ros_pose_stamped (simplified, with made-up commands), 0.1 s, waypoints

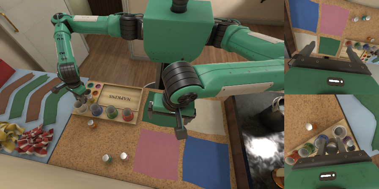R 453 -486 151, 21 -8 -98, -35 -94 0, 35. L 578 3 375, 0 0 -100, 0 -100 0, 110. Base. Camera 762 -43 817, -51 -12 -85, -18 98 -3
right_pose: {position: {x: 0.4534, y: -0.4860, z: 0.1512}, orientation: {x: 0.978, y: -0.176, z: 0.110, w: 0.021}}
right_gripper: {position: 0.0353}
left_pose: {position: {x: 0.5776, y: 0.0029, z: 0.3748}, orientation: {x: -1.000, y: 0.000, z: 0.001, w: 0.001}}
left_gripper: {position: 0.1100}
base: {forward: 0.0000, left: 0.0000, turn_left: 0.000}

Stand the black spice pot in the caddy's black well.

right_pose: {position: {x: 0.3885, y: -0.5224, z: 0.1509}, orientation: {x: 0.978, y: -0.177, z: 0.105, w: 0.017}}
right_gripper: {position: 0.0315}
left_pose: {position: {x: 0.5780, y: 0.0029, z: 0.3743}, orientation: {x: -1.000, y: 0.000, z: 0.000, w: 0.000}}
base: {forward: -0.0001, left: -0.0002, turn_left: 0.000}
